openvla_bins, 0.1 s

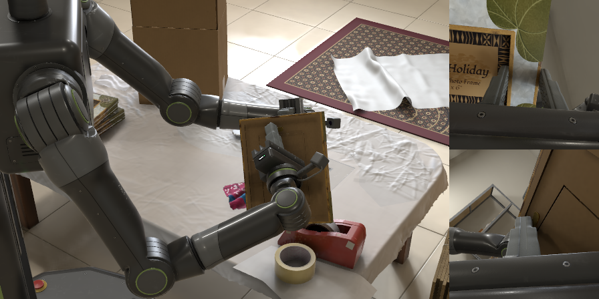R 98 -40 1528, -13 -74 66, 70 40 59, 0. L 126 -53 1548, -27 6 -96, -9 -100 -4, 38. Camera 1287, -2 -82 -57

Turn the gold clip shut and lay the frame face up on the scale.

129 128 128 126 128 124 0 128 128 128 130 128 132 64
